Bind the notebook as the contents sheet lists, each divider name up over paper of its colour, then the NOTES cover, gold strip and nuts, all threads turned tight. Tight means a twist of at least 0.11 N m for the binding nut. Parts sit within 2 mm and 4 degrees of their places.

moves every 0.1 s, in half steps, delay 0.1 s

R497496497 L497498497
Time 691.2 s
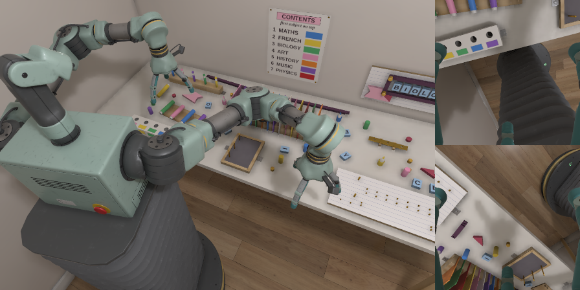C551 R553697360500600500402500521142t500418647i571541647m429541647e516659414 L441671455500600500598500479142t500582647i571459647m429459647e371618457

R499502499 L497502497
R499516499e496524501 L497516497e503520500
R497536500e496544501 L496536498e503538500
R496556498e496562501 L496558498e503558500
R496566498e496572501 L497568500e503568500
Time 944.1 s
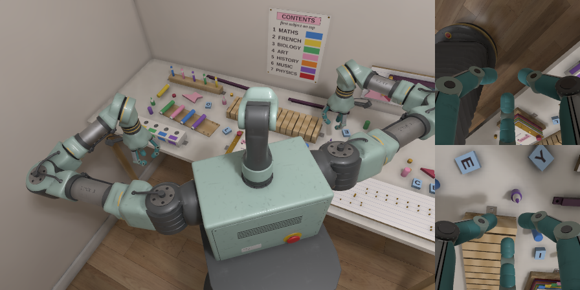C551 R604722446499600500428499431029t500477646i520511646m481511647e647660387 L419701400501600500430500572029t500523647i519489647m480489647e371660352

R640496491501446499500
R640496491500446500500
R640496491500446500500
R640496491500446500500
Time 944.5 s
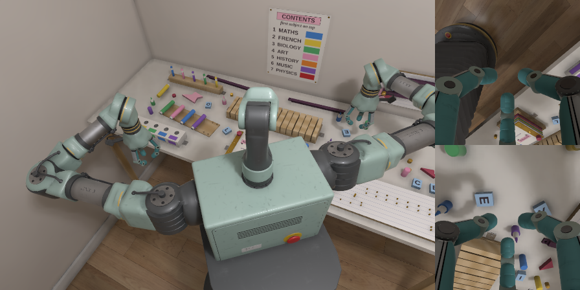C551 R626722445499600500450499413029t500477646i520511646m481511647e651658378 L419701400500600500430500572029t500523647i519489647m480489647e371660352

R640496491501446499500
R640498491501446499500
R640498491501446499500
R640500491501446499500
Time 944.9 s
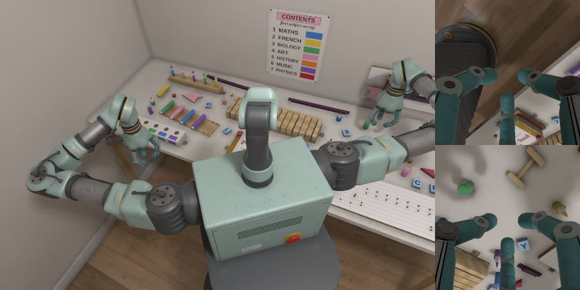C551 R647722444499600500476500403029t500477646i520511646m481511647e652657373 L419701400500600500430500572029t500523647i519489647m480489647e371660352

R639512490500446500500
R635528491500446500500
R619550492501452499500
R601566493501460499500
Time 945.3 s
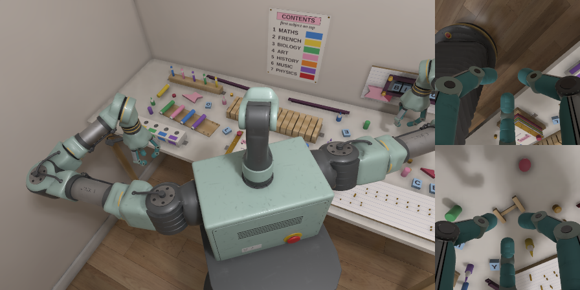C551 R669725443499600500504500400029t500477646i520511646m481511647e651658376 L419701400500600500430500572029t500523647i519489647m480489647e371660352

R577566494500470497500
R555554494500478497500
R531532495
hold
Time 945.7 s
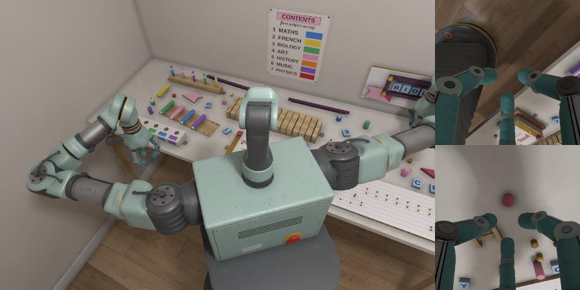C551 R681735442499600499520500402029t500477646i520511646m481511647e649662381 L419701400500600500430500572029t500523647i519489647m480489647e371660352

hold
R500498497
hold
hold
hold
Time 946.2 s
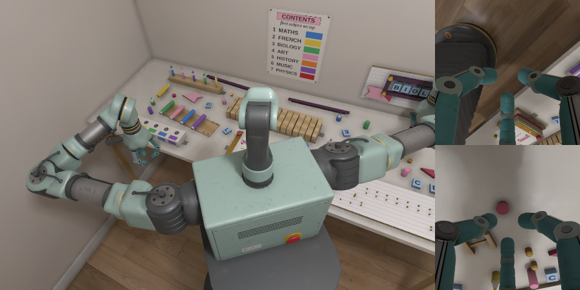C551 R682737442500600500522500402029t500477646i520511646m481511647e649662381 L419701400500600500430500572029t500523647i519489647m480489647e371660352

hold
R496496498
R493496498
hold
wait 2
